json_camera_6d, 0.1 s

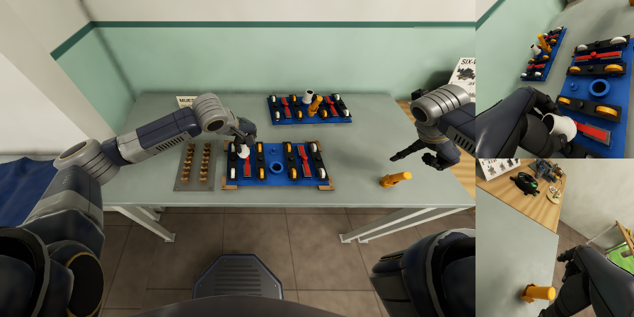R 552 10 551, 1 58 82, 98 16 -12, 72, tips 15 -12 123, 15 106 124, 7 43 74, -9 40 66, -21 39 59. L 23 -43 617, -1 57 82, -68 60 -43, 28, tips 16 -23 124, 23 -66 126, 4 -67 126, -12 -59 122, -28 -85 110. Base. Head 0 55. Camera 1445, 0 -57 -82
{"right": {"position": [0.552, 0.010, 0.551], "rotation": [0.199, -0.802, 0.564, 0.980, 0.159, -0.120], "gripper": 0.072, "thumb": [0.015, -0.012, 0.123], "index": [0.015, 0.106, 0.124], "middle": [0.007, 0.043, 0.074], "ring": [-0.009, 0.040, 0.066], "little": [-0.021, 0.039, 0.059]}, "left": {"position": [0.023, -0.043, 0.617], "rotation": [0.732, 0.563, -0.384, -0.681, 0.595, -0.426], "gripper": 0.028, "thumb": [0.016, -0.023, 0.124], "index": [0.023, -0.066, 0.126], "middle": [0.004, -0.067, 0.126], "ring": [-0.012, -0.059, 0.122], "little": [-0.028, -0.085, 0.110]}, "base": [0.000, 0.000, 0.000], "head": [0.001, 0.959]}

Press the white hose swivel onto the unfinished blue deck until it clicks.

{"right": {"position": [0.552, 0.010, 0.551], "rotation": [0.198, -0.802, 0.563, 0.980, 0.158, -0.119], "gripper": 0.072, "thumb": [0.015, -0.013, 0.123], "index": [0.016, 0.106, 0.124], "middle": [0.007, 0.043, 0.074], "ring": [-0.009, 0.040, 0.065], "little": [-0.021, 0.039, 0.059]}, "left": {"position": [0.081, -0.031, 0.611], "rotation": [0.631, 0.637, -0.443, -0.776, 0.515, -0.364], "gripper": 0.013, "thumb": [0.020, -0.066, 0.105], "index": [0.020, -0.038, 0.114], "middle": [0.005, -0.050, 0.119], "ring": [-0.012, -0.059, 0.122], "little": [-0.028, -0.084, 0.110]}, "base": [0.000, 0.000, 0.000], "head": [0.000, 0.958]}
